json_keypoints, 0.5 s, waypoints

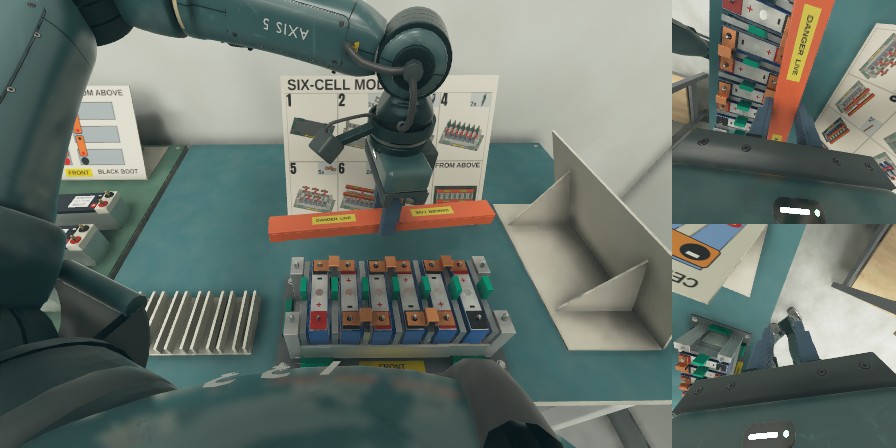R 350 -299 183, 0 0 -100, -50 -87 0, 29. L 397 90 191, 0 1 -100, 86 51 1, 30. Base. Head 24 47. Camera 102 32 491, 62 28 -73, 41 -91 0
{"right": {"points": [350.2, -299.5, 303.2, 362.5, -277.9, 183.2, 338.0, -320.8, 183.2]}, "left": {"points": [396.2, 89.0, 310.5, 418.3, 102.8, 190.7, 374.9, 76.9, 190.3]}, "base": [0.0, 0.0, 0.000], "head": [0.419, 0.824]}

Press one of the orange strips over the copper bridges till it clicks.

{"right": {"points": [350.4, -299.5, 302.8, 362.7, -277.8, 182.9, 338.2, -320.8, 182.8]}, "left": {"points": [384.9, 64.3, 263.7, 394.7, 68.6, 143.7, 376.4, 60.2, 143.6]}, "base": [0.0, -0.1, 0.000]}
